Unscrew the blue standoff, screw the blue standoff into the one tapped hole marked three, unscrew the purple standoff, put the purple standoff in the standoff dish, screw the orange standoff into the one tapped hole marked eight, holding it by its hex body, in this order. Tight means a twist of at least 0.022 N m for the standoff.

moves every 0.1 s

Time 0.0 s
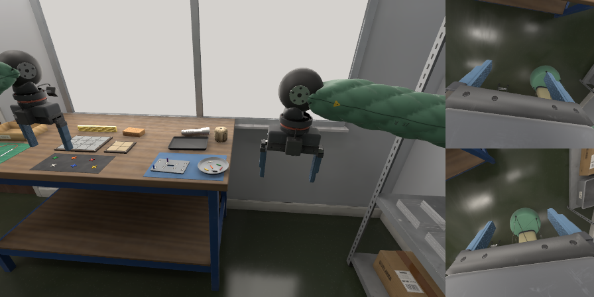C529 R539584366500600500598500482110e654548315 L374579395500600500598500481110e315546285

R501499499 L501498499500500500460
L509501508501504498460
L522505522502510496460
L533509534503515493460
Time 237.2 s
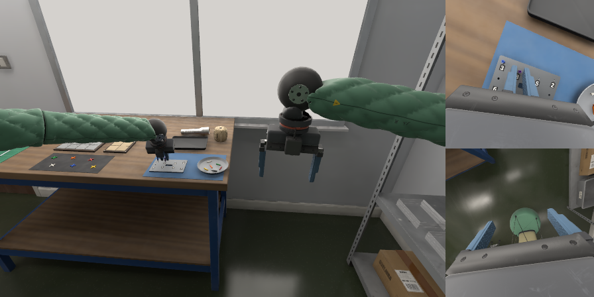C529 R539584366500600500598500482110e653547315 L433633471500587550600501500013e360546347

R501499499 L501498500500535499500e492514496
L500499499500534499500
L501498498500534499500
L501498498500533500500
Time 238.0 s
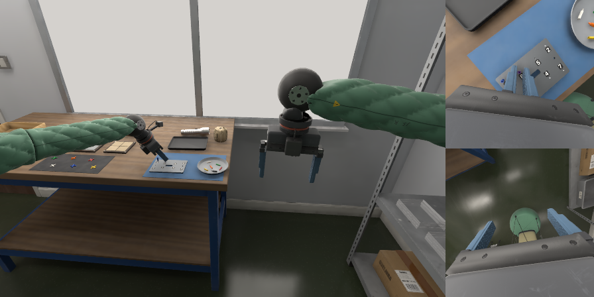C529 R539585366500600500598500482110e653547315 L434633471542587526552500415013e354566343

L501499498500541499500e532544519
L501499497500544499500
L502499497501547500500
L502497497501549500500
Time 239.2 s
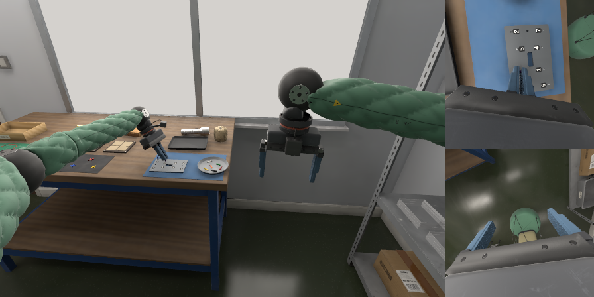C529 R539584365500600500598500481110e653547314 L433634470547587486471500404004e372576355

R500498498 L500496500501450499500e463492478
L501496500501452500500e472476484
L501496500500457500500e481474488
R502499500 L500497500500460499500e488482492
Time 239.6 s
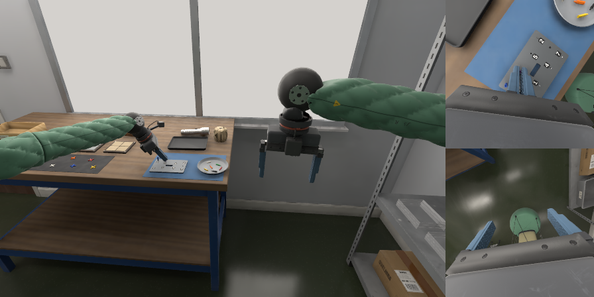C529 R539584365500600500598500482110e653547315 L434633471546587520539500408004e356567345

L498498500500462499500
R500498499 L499497499500464500500
R500500498 L500497499500466500500e504486505
L501497499500466500500
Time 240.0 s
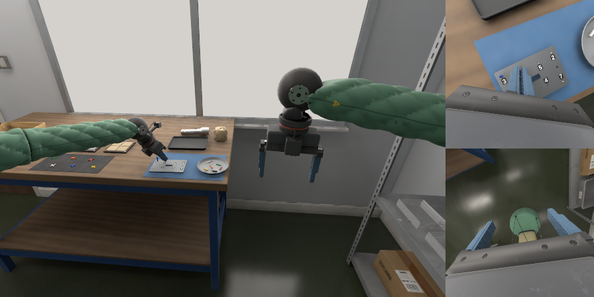C529 R539584366500600500598500482110e653547315 L433634471530587541581500441004e352560341

L501497499500465500500e514483511
L501497499500465500500
L500496499500465500500
L500498498500461500500e526494520
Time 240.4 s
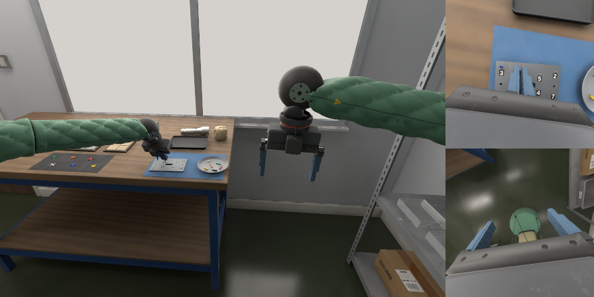C529 R539584366500600500598500482110e653547315 L433633471506586550599500489004e356553344

L500498498500458501500
L501497498500455501500
L500498498499449500500e545504530
L500498498500444500500
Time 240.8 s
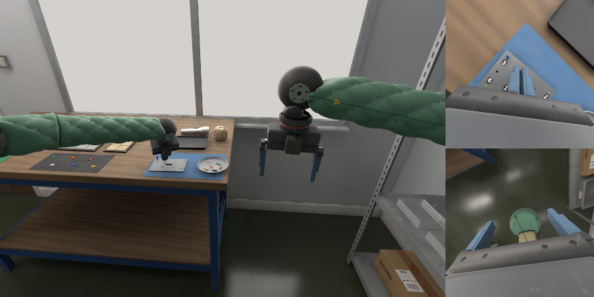C529 R539584366500600500598500482110e653547315 L432633471474587543585500552004e368551353

L500497497500442500500e558506533
L500498496500443501500
L501496497500443501500
L502497496499442500500e561523525
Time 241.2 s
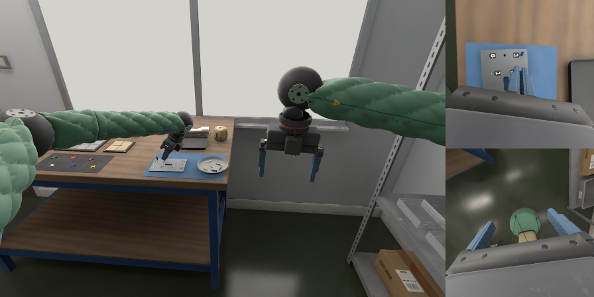C529 R539584365500600500598500482110e652547315 L432633471451586509518500598004e387554363

L501497496500443500500e560522523
L502498496500452500500e552521517
R500498498 L502498497500474500500
hold
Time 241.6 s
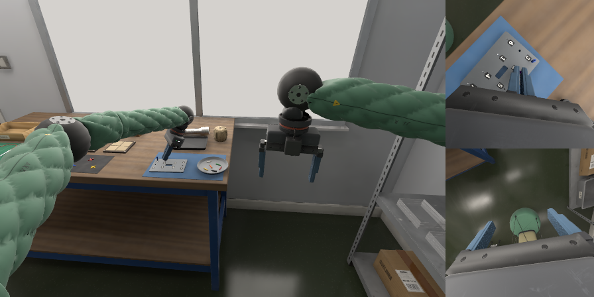C529 R538584365500600500598500481110e652547314 L432634469456587477454500589004e402560368

hold
L501497498500500500500
hold
L501498499
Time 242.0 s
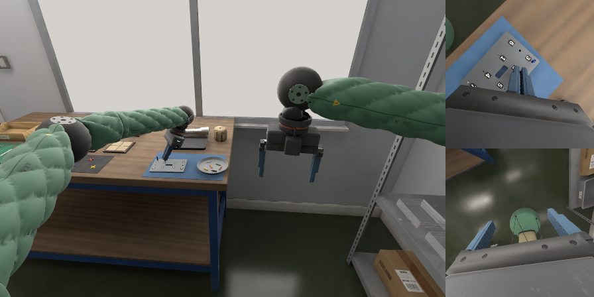C529 R538584365500600500598500482110e652547315 L432633470456587477454500589004e402560369

R501499499
hold
hold
L500497498500500500510
L500497498500500500509
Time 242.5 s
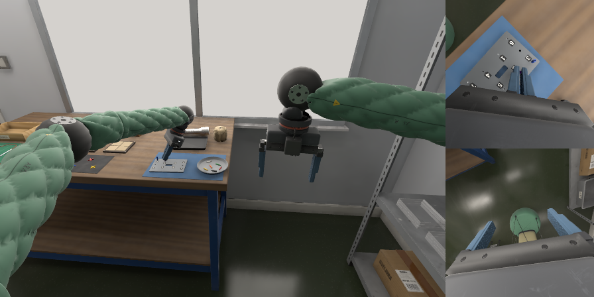C529 R538584365500600500598500482110e652547314 L432634470456587477454500589004e402560369

hold
hold
hold
hold
L501498499500512500500
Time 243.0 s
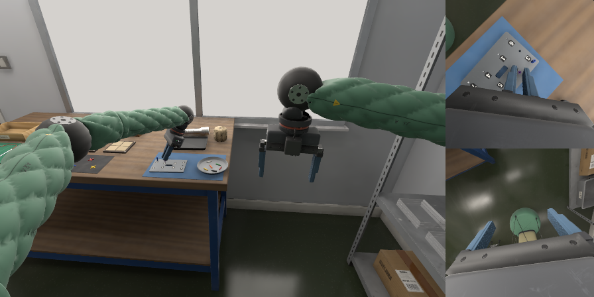C529 R538584365500600500598500482110e652547315 L432633470456587477454500589013e402560369

L500498500500535500500
L499498500500551500500e474489491
L499498499500556500500
L501497499500555500500e464491484
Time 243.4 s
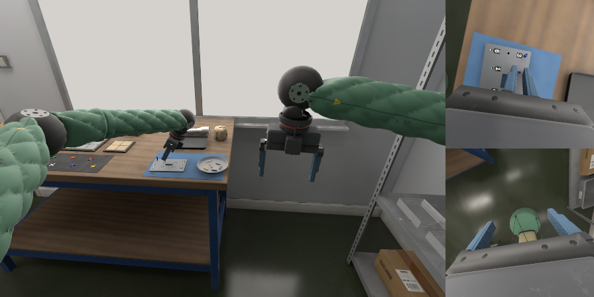C529 R539584365500600500598500482110e652546314 L432633470451587508517501599013e388553364

L501499500500556500500
L501499501500557499500e461498480
L501500500500557499500
L502498500500553499500e466505479
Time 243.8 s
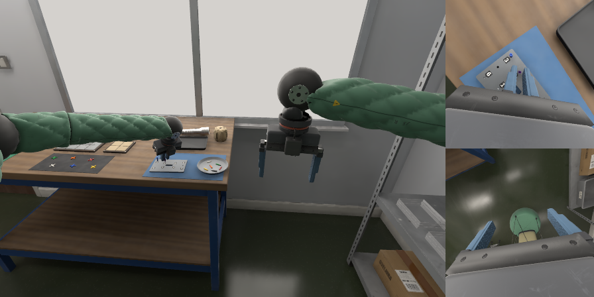C529 R539584365500600500598500482110e652547315 L432633471473587542585500553013e368551353

L501499499500547500500e476501484
L502498499500544499500
L502498499500540499500e486508490
L501498500500536499500
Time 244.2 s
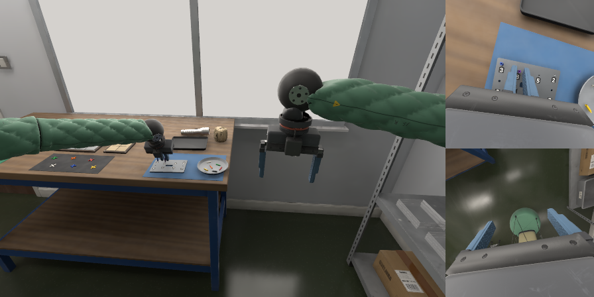C529 R539584366500600500598500482110e653547315 L433634471505587550599501489013e356552345

L501498500500534499500
L500499499500534500500
L501498498500534500500e502516502
L502498498500534500500
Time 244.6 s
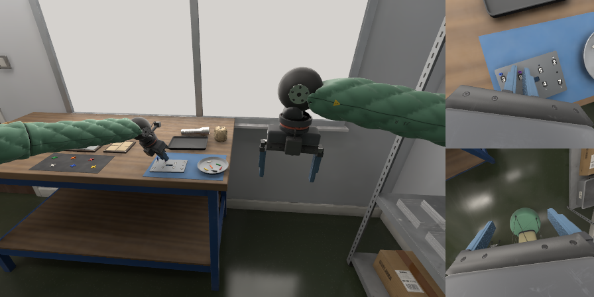C529 R539584366500600500598500482110e653547315 L433634471528587541582500443013e353556342

Re497503503 L502497498500534500500e509534507
L502498498500536500500e514548510
L501499498500538499500e521549513
L501499498500540500500e531540520
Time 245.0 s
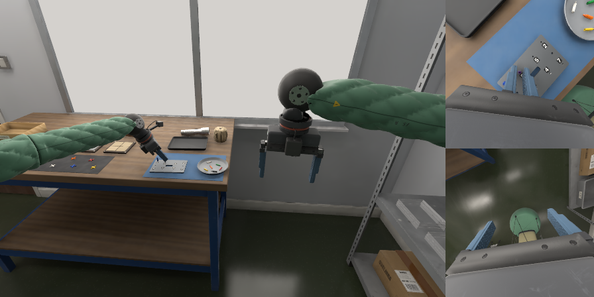C529 R539585366500600500598500482110e653547315 L434633471546587521542500409013e356572344

L501500497500543500500
L502498497500547500500
L502498497500548500500
L502496498501549501487e568499539
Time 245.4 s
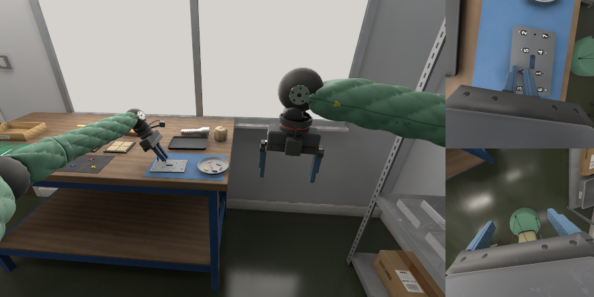C529 R539584365500600500598500482110e653547314 L433634470549586488477500403013e371578354

L501496497500537501500e558497530
L501496498500516501500e536498518
R499498498 L499497498
hold
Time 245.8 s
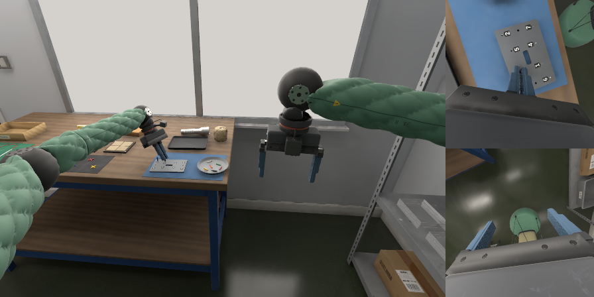C529 R539584365500600500598500481110e652547314 L433634470543586473446500416004e381576360

L502497499500485501500e498500498
L502498500500464501500
L499498500501452500500e458502476
L499497500501449500500e459493474
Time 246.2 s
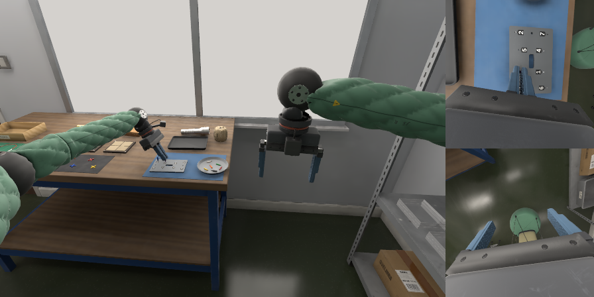C529 R539584365500600500598500481110e652547314 L434634470549587493486500401004e368576352

L500497500500451500500e470477482
R502499499 L501498500500455500500e480474488
L500498500500460500500
R501499499 L499498499500462500500e492487494
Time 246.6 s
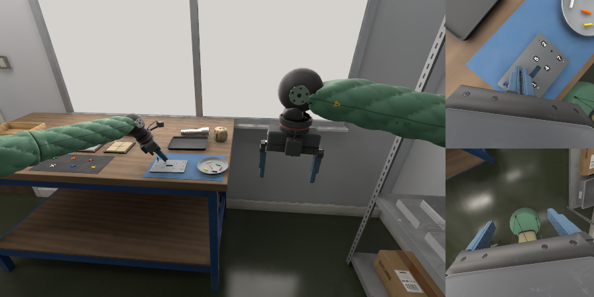C529 R539585366500600500598500482110e653547315 L434634471545587522543500410004e355566344

L499498499500464499500
L500498499500465500500e503486503
R501498499 L500498499500466500500
Re497503503 L501498499500466500500e513485511
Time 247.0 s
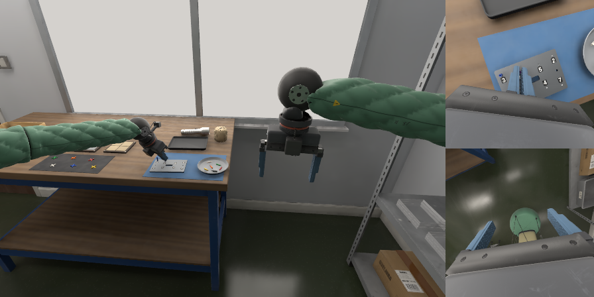C529 R539584366500600500598500482110e653547315 L433634471525586544586500450004e352559342

L500498499500465500500
L501498498499464500500e521488516
L500498498500462500500
L500497498500460500500
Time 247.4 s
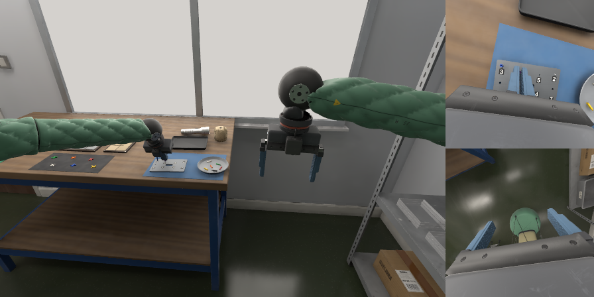C529 R539584366500600500598500482110e653547315 L433633471504587550600500493004e357552346

L500497499500455500500e536500526
L500498499500450500500e545498530
L501497498500446501500
L501497497500444501500e557507533
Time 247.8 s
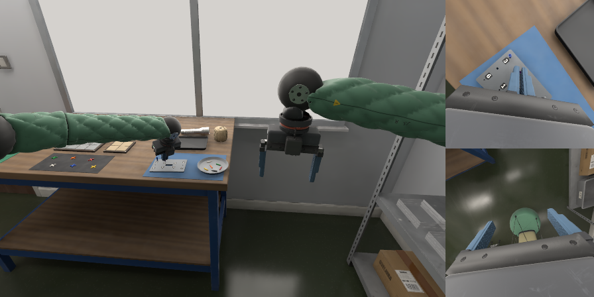C529 R539584366500600500598500482110e653547315 L432633471467587538575500567004e372551356

L501497497500444500500
L501497497500443500500e559518528
L501498496500443500500
L501497497500444501500e560522522
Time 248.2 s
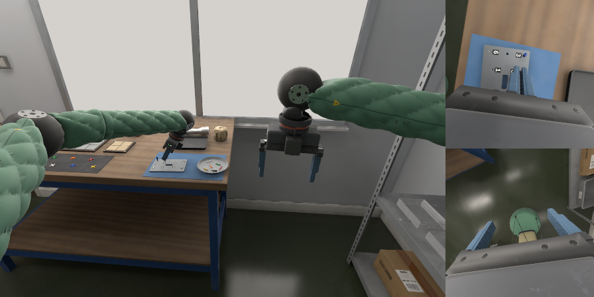C529 R539584365500600500598500482110e652547315 L432633470450587500500500600004e391555365

L502497497500449500500
L502497497500470500500
L501499497500489500500
L500497498
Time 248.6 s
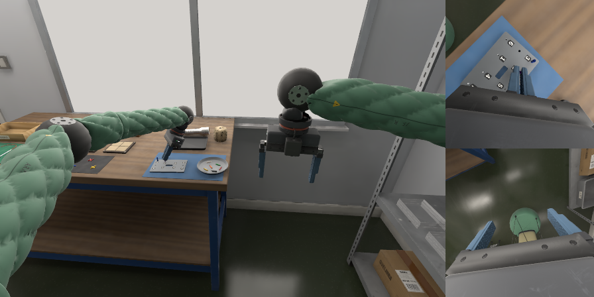C529 R538585365500600500598500482110e652547314 L432634469456587477454500589004e402560368

hold
hold
hold
L501498499500500501510
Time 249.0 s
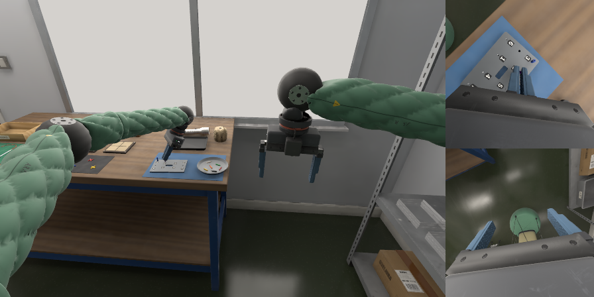C529 R539585365500600500598500481110e652547314 L432634470456587477454500589004e402561369

L501497498500500501509
L501497498500500500500
hold
L500498499500505500500
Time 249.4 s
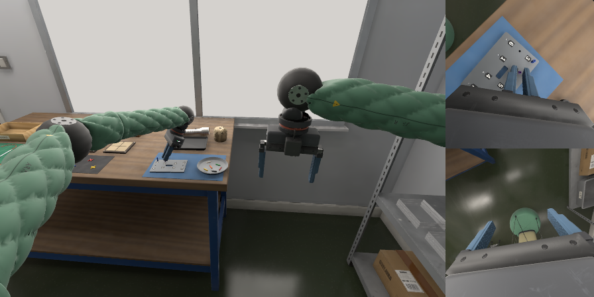C529 R538585365500600500598500482110e652547315 L432634470456587477454500589013e402560369

L500498499500525500500
Re498504502 L500498500500545500500e478490493
L499498500500556500500
R500498498 L500498499500556500500e464491485
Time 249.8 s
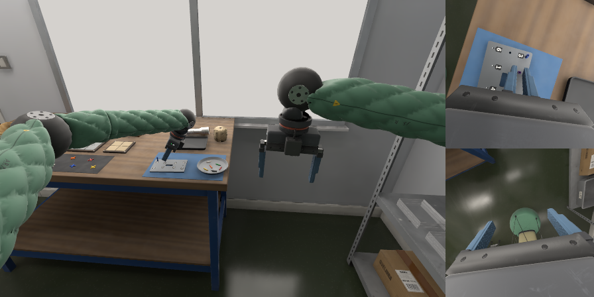C529 R538584365500600500598500482110e652547314 L432633470450586504508500600013e390555364

L500499499500557499500e460494482
L501498500500557499500
L501499500500557500500e461502479
L501499500500555500500
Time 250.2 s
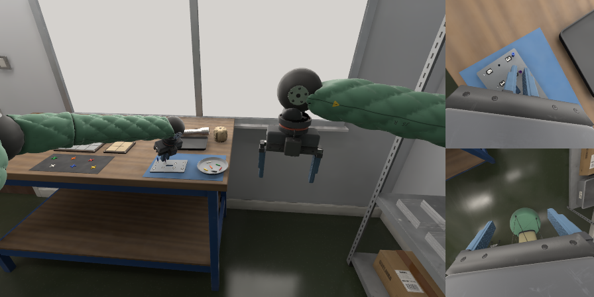C529 R538585366500600500598500482110e652547315 L432634471469586540580501560013e370552354

L502498500500550499500e473499482
L501498500499546499500
L502497500500542499500e485504489
R502498499 L501498499500537499500
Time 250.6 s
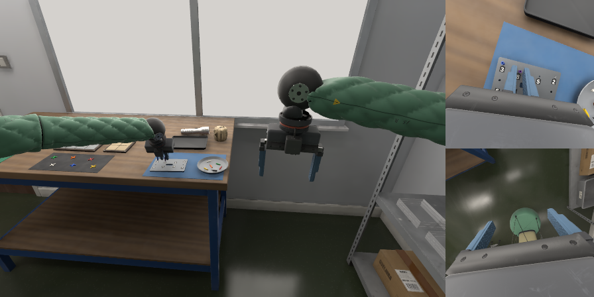C529 R539584366500600500598500482110e653546315 L433633471502587550600501495013e357550346

L501498499500534499500
L501499499500534500500
L501498499500533500500e501517502
L501498499500534499500
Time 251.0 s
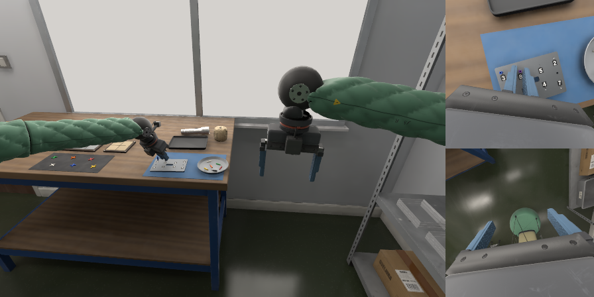C529 R539584366500600500598500482110e653547315 L433633471526587542585501447013e353555342

Re497503503 L502498498500533499500e507529506
L502499498500535500500e512541509
R500498499 L502498498500538500500e519546513
L501498498500539500500e527545517
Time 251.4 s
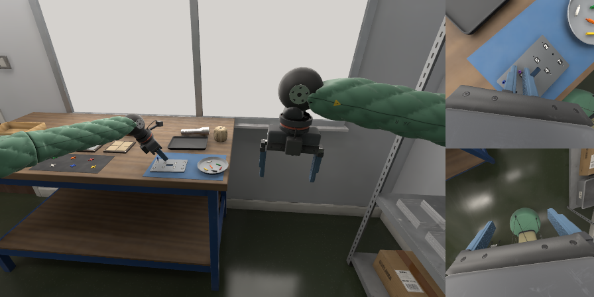C529 R539584366500600500598500482110e653547315 L434633471544587523547500412013e355569344

L501499497500542500500
R501499498 L501499497500545500500
L502497497501549500500
L502498497501549500500
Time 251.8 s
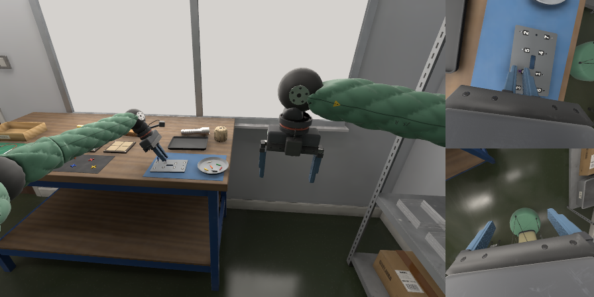C529 R539585365500600500598500482110e653547314 L433634470550586492483500401013e369578352

L501497498500543500487
L501497498500525501500
hold
hold
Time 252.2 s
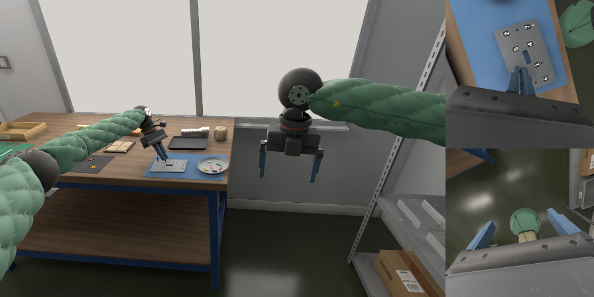C529 R539585365500600500598500482110e652547314 L433634469543586473446500416004e381577359

hold
R501499499 L501497499
L502497499500492501500e507496505
L502498500500473501500
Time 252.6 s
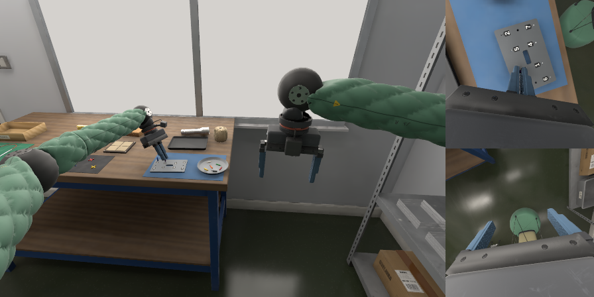C529 R539585365500600500598500482110e653547314 L433634470543586474447500415004e380576359

L500497500501456500500e461501478
L499497499501450499500e458499475
L499497499500450500500e465482478
L501497500500454500500e476473485
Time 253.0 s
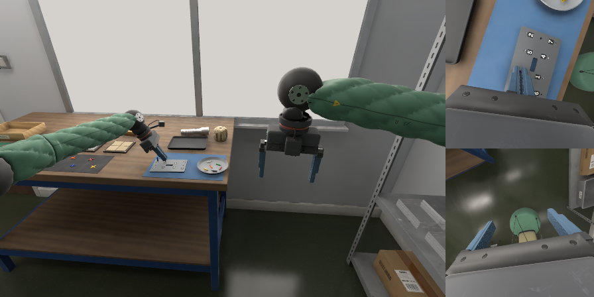C529 R539584365500600500598500482110e653547315 L434634470549587508514501401004e361572348

R503499500 L501497500500458500500
L501498499500461499500e491484494
L500498499500463499500
L499497499500466500500
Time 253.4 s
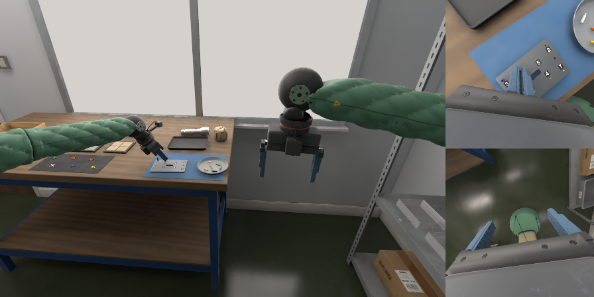C529 R539584366500600500598500482110e653547315 L433634471537586534567500426004e353562342

R500499498 L499497499500466500500
L500498499500465500500e511486509
L501497499500465500500e517484514
L501497498499465500500
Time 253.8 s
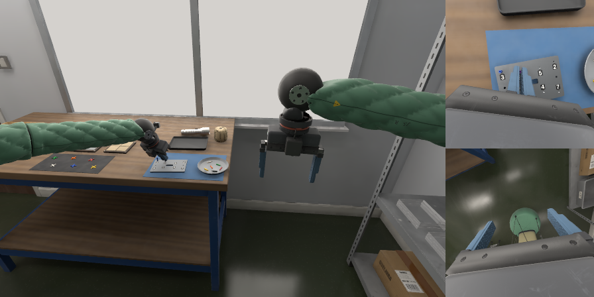C529 R539584366500600500598500482110e653547315 L433634471516586548595500469004e354555343

R501499499 L500498498499464500500e523494518
L500498498500460500500
L500497499500458500500e533497524
L500498499500452500500
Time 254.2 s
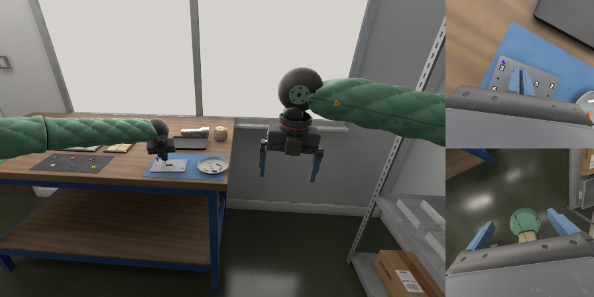C529 R539584366500600500598500482110e653547315 L433634471488587548597500525004e362551349

L500498498500447501500e550501532
L501498497500443501500
L501497497500442500500e558512532
L500498496500442500500
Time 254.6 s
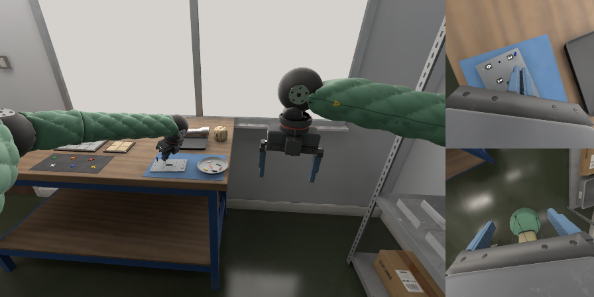C529 R539584366500600500598500482110e652547315 L432634471457587525549500587004e379552360

L501497497500443500500e560519527
R500498498 L501498496500443500500
L502497496500444500500e559523521
L502499496499460501500
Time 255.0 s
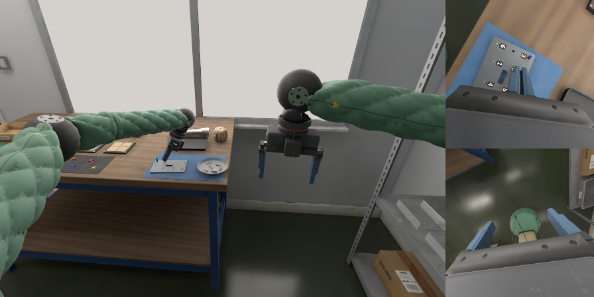C529 R538585365500600500598500482110e652547315 L431634470453587484467500595004e399559368

L503497498500483501500
hold
L500497498
hold
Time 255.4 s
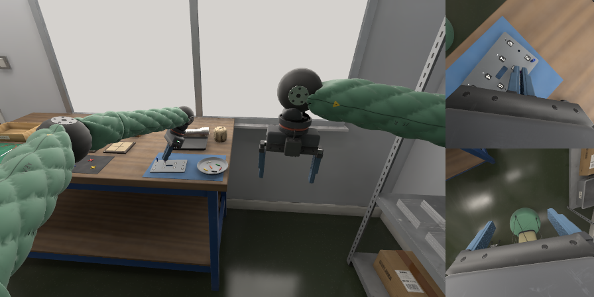C529 R538585365500600500598500482110e652547314 L432634470455586477454500589004e402560369

hold
L501498499500500500510
L501498499500500500509
hold
